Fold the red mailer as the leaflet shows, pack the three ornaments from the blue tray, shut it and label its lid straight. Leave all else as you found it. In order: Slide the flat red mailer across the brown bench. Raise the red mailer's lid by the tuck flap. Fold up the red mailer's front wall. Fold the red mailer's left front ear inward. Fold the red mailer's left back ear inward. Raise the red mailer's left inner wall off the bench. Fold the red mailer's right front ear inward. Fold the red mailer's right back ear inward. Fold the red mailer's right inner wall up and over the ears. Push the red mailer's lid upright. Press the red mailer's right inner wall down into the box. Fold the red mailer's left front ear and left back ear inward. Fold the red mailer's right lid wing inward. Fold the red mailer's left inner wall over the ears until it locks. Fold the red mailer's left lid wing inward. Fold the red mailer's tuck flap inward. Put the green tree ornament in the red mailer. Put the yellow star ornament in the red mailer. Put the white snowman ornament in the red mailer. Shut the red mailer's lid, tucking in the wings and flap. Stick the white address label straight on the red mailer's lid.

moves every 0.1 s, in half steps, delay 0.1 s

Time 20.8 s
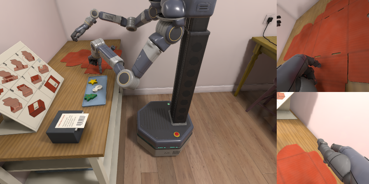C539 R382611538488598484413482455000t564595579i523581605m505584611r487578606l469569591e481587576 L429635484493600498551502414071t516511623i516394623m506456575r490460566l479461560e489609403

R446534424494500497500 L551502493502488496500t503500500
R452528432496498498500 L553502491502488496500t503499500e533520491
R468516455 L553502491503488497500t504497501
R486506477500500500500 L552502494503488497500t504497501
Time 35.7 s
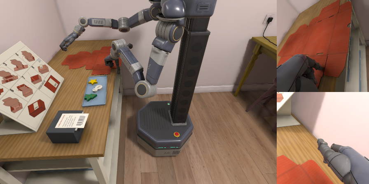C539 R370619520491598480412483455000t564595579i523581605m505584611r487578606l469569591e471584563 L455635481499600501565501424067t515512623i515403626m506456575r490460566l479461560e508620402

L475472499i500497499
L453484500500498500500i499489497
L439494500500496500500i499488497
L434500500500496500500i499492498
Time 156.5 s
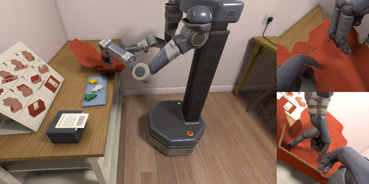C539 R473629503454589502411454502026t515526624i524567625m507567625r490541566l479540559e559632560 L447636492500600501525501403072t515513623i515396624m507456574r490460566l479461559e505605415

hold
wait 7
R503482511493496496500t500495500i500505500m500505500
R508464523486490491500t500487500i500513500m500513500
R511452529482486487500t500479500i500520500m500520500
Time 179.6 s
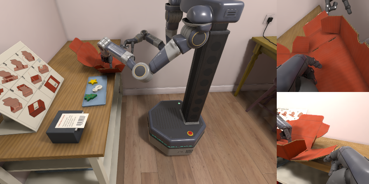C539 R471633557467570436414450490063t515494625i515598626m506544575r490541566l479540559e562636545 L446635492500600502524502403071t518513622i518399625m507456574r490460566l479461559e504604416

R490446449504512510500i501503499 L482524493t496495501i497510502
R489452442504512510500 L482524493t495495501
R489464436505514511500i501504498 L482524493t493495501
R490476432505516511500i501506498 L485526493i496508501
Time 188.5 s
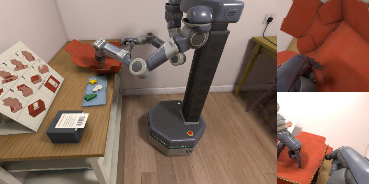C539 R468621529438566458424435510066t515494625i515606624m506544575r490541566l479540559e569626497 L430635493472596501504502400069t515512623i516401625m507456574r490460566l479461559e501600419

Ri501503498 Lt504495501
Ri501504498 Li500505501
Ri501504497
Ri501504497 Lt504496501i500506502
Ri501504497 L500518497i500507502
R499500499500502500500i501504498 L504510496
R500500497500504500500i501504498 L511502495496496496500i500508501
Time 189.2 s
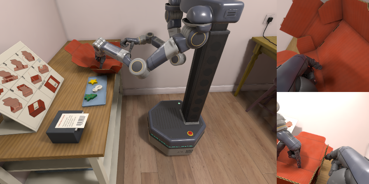C539 R468621529438566458424435511066t515494625i515606624m506544575r490541566l479540559e569626497 L431635492472596500505501400067t515511623i515401626m507456574r490460566l479461559e501600418

R502500493500506500500i500503497 L521496491499496487500
R503498492500508500500i500503497 L529494489499494479500i501506501
R504498490501508501500i500503497 L533494491501494472500t499501500
R504498493501508499500i500504497 L531498492502494468500t497503500
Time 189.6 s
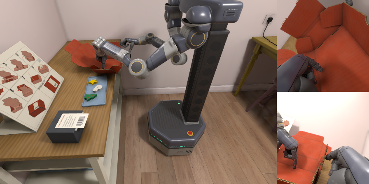C539 R468621528435566461425435515066t515494625i515606624m506544575r490541566l479540559e571622492 L436634491487599500508501400062t518509623i515408627m507456574r490460566l479461559e500600418

R503500494501506499500i500504497 L524506493501494475500t497503500i501495500
R500498492500506500500i500504497 L518512496500496486500i500490498
R496498490500506500500i501504497 L513518499i501490497
R489496491501504501500i501504497 L508522500499500496500i502491497
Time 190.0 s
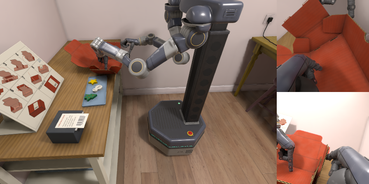C539 R468621526434566465426436518066t515494625i514605624m506544575r490541566l479540559e573619488 L440635489499600501512501401068t515512623i514403626m507456574r490460566l479461559e501600418

R475494491i501504497e490506504 L507522502497502497500t500501500i502489497
R463492491500500503500i501504497e481514512 L507522502i503488496
R462492495501500501500i501504497e481518518 Lt502501500i504488496
R465492495503502500500t501507502i501495502m500500499r500500499e481516518 Li504488496
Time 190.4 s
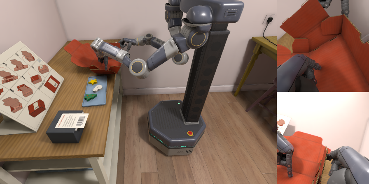C539 R461619524433566466427435518068t514491624i515605624m506544575r490541566l479540559e570621490 L440635489499600501512501401069t514512623i514399625m507456574r490460566l479461559e501600418

R470494498503502500500t501512502i500489503m500500497r500500497l500500498e484512512 Li504487495
R479498498503502500500t501510502i500493502 Li504488495
R486500497m500500497r500500497l500500497 Lt504499501i503493497
Rm500500497r500500498
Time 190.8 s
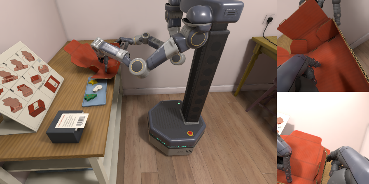C539 R457618525433567469426435518065t513491624i515598626m506544571r490541563l479540557e567623492 L441636490499600500512500401075t513514622i515392623m507456574r490460566l479461559e500600419

Rr500501498 Lt505498501i503495498
R497500497m501500497r500501498l500501498
Rt503508502i501500500m501500497r500501498 Li503496499
Rt503507502i501502500e515514524 Lt506498501i503497499
Rt503505502i501503500e529526547
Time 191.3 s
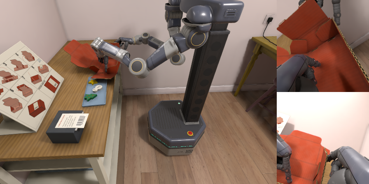C539 R457618524433567469426435518065t512491623i515598626m507544567r490542560l478541554e568624494 L440636490499600500512500401075t513513623i516391622m507456574r490460566l479461559e500599419

Rt503505502i500503499m500500501r500500501l501500501e529526553 Li502499500
R497502497m500500502r500499501e526520550 Lt506498501i502500500
R497502497t503510503i500498501e523518547 Li502501500
Re519514546 Lt507498501i502502501
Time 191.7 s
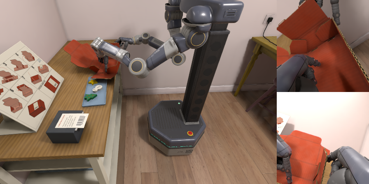C539 R457618524433567469426435517066t512490623i515598626m507544568r490541561l479541555e573629505 L440636490499600499512499401075t514513623i516391622m507456574r490460566l479461559e500599419

Re516512540 Lt507497501
Li501503501
Li501504501
Rm500500499r500500499 Lt508496502i502505502
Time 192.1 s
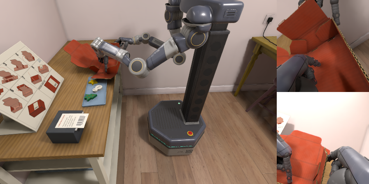C539 R457618524433567468426435517066t512491624i515598626m507544569r490541561l479541555e575631510 L440636490499600500511500401075t514514622i516391622m507456574r490460566l479461559e500599419

Rl500500499 Li501507503
Li501509503
Rr499501499 Lt508495502i501510503
Rm500500499 Li502511503
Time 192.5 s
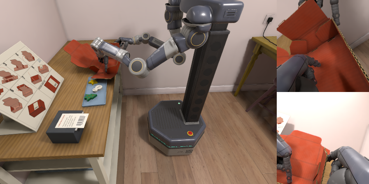C539 R457618525433568468426435517066t512491624i515598626m507544568r490541560l479541554e575631510 L440636490499600500511500401075t514514622i515393623m507456574r490460566l479461559e500600419

Lt508494502i502512503
Rr500500499 Li502513504
Rl500500499 Lt508493502i501514504
Li501515504
Lt509492503
Li502514504
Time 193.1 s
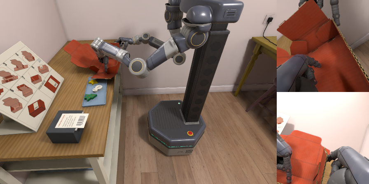C539 R457618525433568468426435517065t512491624i515598626m507544567r490541559l478541553e575631510 L440636490499600501511501401074t515515622i515395624m507456574r490460566l479461559e500600419

Rm500500499 Lt509491503
hold
R497500494 Lt509490503
R496500490500504500500 L506520494
R496500484500508500500
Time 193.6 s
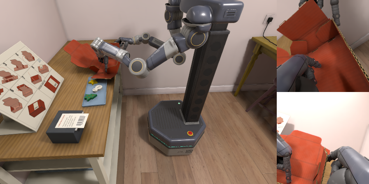C539 R457618524433568469426435518066t512491624i515598626m507544566r490541559l478541553e575631510 L440636490499600501511501401073t515514622i516395624m507456574r490460566l479461559e500600419

R496500482500508500500 Lt508489503
R496500482
R495500486499502501500
Li501514503
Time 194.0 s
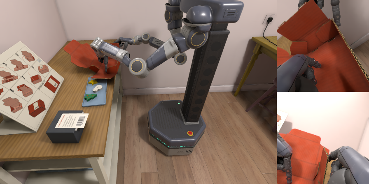C539 R457618522433569473426436520066t507491623i515598626m507544566r490541559l478541553e576629507 L440636490499600501511501401073t515514622i516395624m507456574r490460566l479461559e500600419

Lt508488503
hold
hold
Lt509487504
R497502491
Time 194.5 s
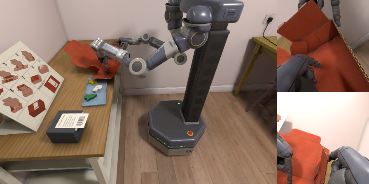C539 R456618522433569473426436520066t507490623i515598626m507544566r490541559l478541553e576629507 L440636490499600501511501401073t515514622i515395624m507456574r490460566l479461559e500600419

R496502490 L506520492499498499500t509489503 B500501498
R495502486 L506520489499496499500 B500502495
R493502484497496503500 L506520483499494499500 B501503491
R492500480497494503500 L506520480499494499500e510510482 B501504488
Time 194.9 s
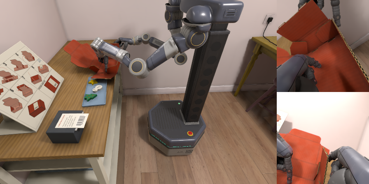C539 R456618522433569473426436521066t507490623i514598626m507544566r490541559l478541553e576630507 L440636490499600501511501401072t515513623i516396624m507456574r490460566l479461559e500600418

R491500479499494501500 L506520477499494499500 B502505485
R491502476499494501500 L508522473497492497500t508491502 B502506483
R489502474499492501500 L508522473497490497500 B502507481
R488500473499492501500 L508522470499490499500t508492502 B502507480
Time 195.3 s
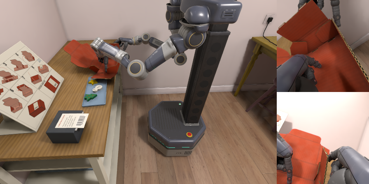C539 R456618522433569473426436520066t507490623i515598626m507544566r490541559l478541553e576631507 L440636490499600501511501401072t515513623i516396624m507456574r490460566l479461559e498602415

R489500471497492503500 L506520469497490497500t508493502 B502507479
R489502471497492503500 L506520469497490497500t508494501i500512503 B502507479
R488500473499492501500 L508522470499490499500t507495501 B502507479
R489500474499492501500 L508522470497492497500 B502507481
